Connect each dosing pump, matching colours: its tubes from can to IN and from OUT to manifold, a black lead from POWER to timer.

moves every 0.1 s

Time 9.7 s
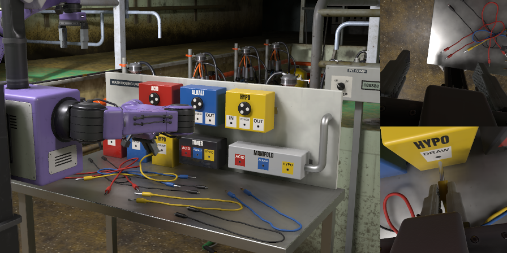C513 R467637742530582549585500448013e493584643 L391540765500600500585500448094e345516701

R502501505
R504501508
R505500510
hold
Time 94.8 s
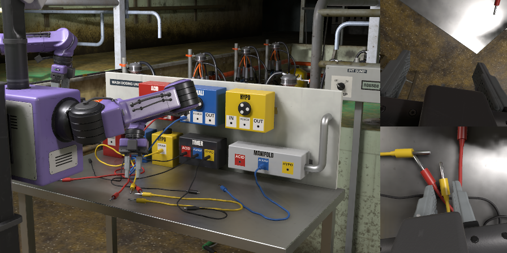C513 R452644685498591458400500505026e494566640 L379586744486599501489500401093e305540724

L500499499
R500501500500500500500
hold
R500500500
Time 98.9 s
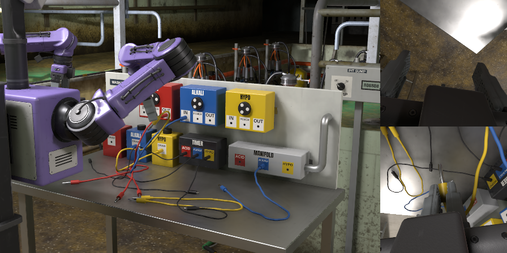C513 R472593690529596497510500599012e491535616 L379586744486599501489500401093e305539724

R532474500503541511500e498494491
R534481501505540514500
R536486503508539515500
R538491504510538515500
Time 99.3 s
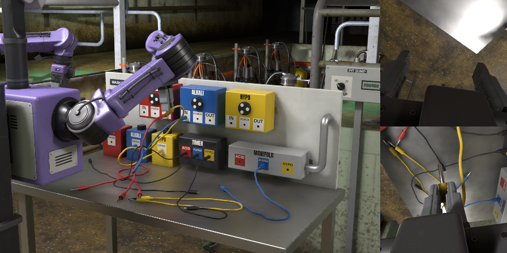C513 R484586691509599494557500582012e491534612 L379586744486599501489500401093e305539724

R539495505512539513500
R539500506513539512500
R540503507515539510500e513518478
R541505507516538508500
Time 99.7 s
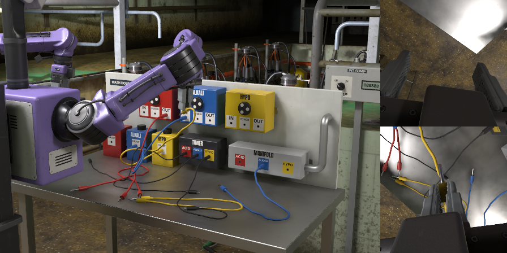C513 R498586693494599510588500547012e495539605 L379586744486599501489500401093e305539724

R542508507517538506500
R542510507518538504500
R542513507519539502500
R540517507519539500500
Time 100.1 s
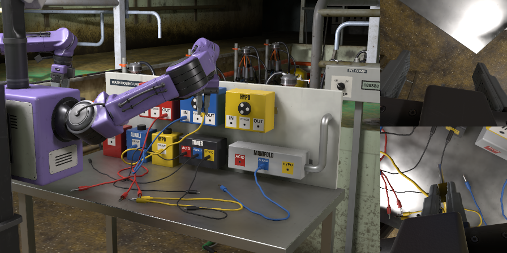C513 R513590696500594534600500500012e498546596 L379586744486599501489500401093e305539724

R539521506519538498500e506522476
R534525506517536495500e505520481
R529526507515533494500
R522521512511525494500
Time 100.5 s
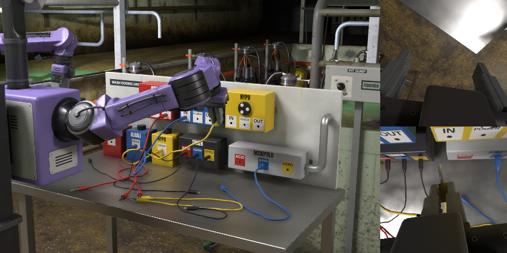C513 R525598698522585547590500457012e500552589 L379586744486599501489500401093e305539724

R518515515508517496500
R512508516504508497500
R508503513
R504500508
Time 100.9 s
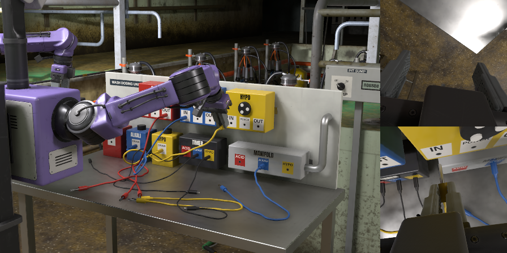C513 R530601703530582549585500448012e500551593 L379586744486599501489500401093e305539724

hold
R500500500500500500500
hold
hold
R502498501496500502500
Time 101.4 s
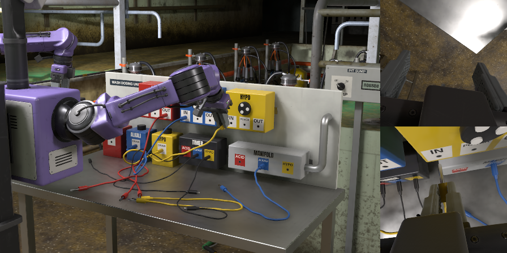C513 R530601703530582549585500448012e500550594 L379586744486599501489500401093e305539724

R503496502492500504500
R503495503493500504500
R502497504
R504499506
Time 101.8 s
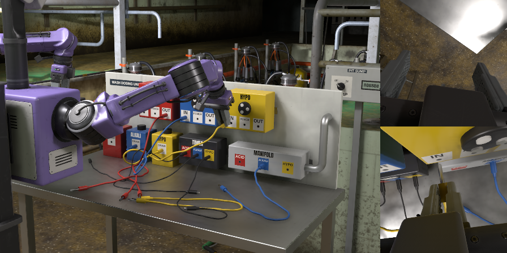C513 R531600705526586543585500448012e499548598 L379586744486599501489500401093e305539724

R506500508
R504500507
hold
hold
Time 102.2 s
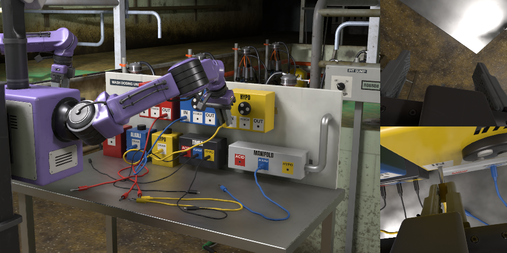C513 R532600707526586543585500448012e499547601 L379586744486599501489500401093e305539724

R500500500
hold
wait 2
R503500505
R507500510
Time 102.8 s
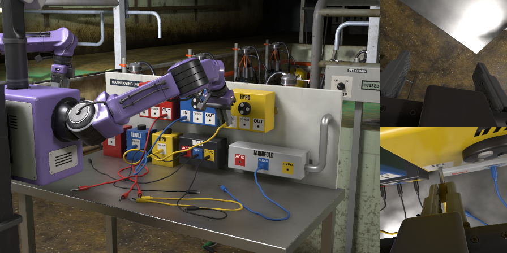C513 R533600707526586543585500448012e499547602 L379586744486599501489500401093e305539724

R509500514
R510500515
R511500517
R512500518
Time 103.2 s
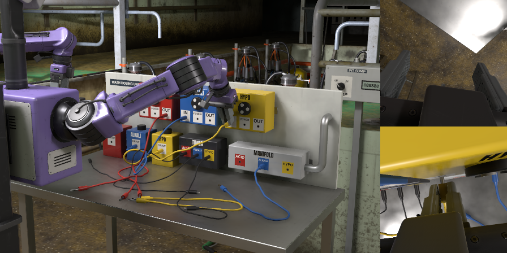C513 R534600710525588541585500448013e499546607 L378585743487599502489500401093e305539724

R512500517
R510500516 L502502504
R508500512503500498500
hold
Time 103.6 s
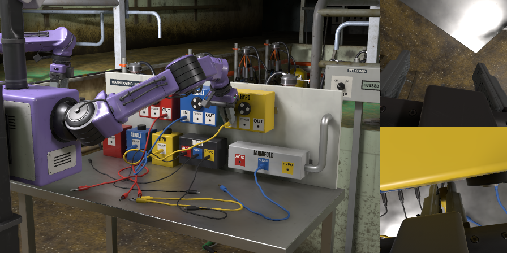C513 R535600712525588541585500448012e498546610 L378585743487599502489500401093e305539724

hold
hold
R503500505e502503494
R501500500502500499510e503504490
R500500499 L503502504
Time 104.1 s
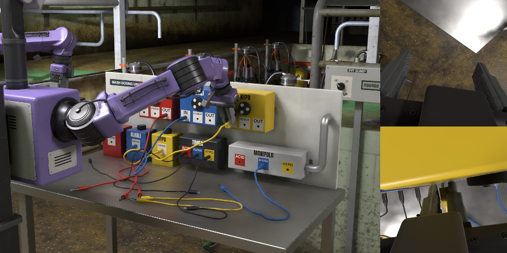C513 R535600712525587542586501448022e499547609 L378586743486599502489500401093e305539724

hold
hold
R502501498 L501500499
R499506494
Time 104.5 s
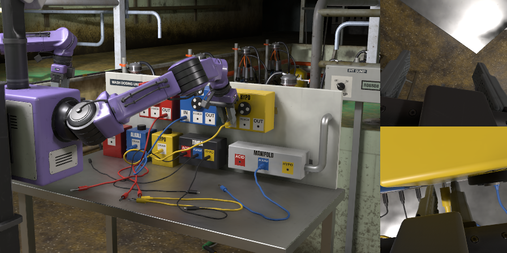C513 R535600712526587543586500448022e499547608 L379586744486599501489500401093e305539724

R496511491
R495510492
R497505496
R498501500
